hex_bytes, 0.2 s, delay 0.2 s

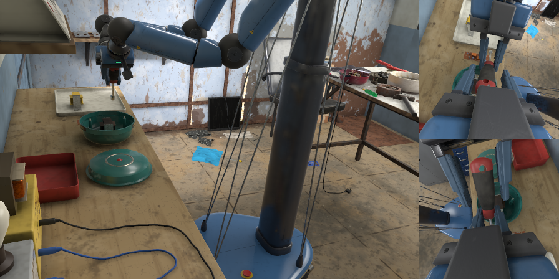R -300 369 1243, 26 71 -66, -93 0 -36, 26. L -287 338 1213, -25 73 64, 93 0 36, 60. Base. Camera 1350, 3 41 91, 100 -8 0

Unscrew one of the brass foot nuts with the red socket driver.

800800800800800800FFF8008008008008008005C9800800800
